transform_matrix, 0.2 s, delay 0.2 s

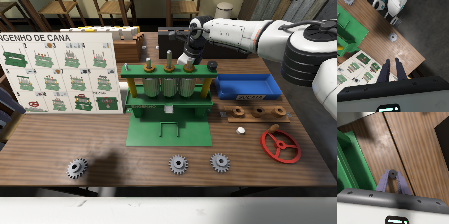R 643 -54 39, 11 19 -97, 87 -50 0, 28. L 334 365 233, 0 0 -100, -77 64 0, 20. Base. Head 0 55. Camera 142 0 509, 57 0 -82, 0 -100 0
right matrix: 0.489 0.865 0.111 0.643 0.843 -0.501 0.193 -0.054 0.223 -0.001 -0.975 0.039; gripper: 0.028
left matrix: -0.640 -0.769 -0.003 0.334 -0.769 0.640 -0.002 0.365 0.004 0.001 -1.000 0.233; gripper: 0.020
base: 0.000 0.000 0.000
head: 0.000 0.961

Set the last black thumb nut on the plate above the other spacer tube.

right matrix: 0.490 0.865 0.109 0.619 0.843 -0.502 0.193 -0.025 0.222 -0.003 -0.975 0.136; gripper: 0.000
left matrix: -0.640 -0.769 -0.003 0.334 -0.769 0.640 -0.002 0.365 0.003 0.001 -1.000 0.233
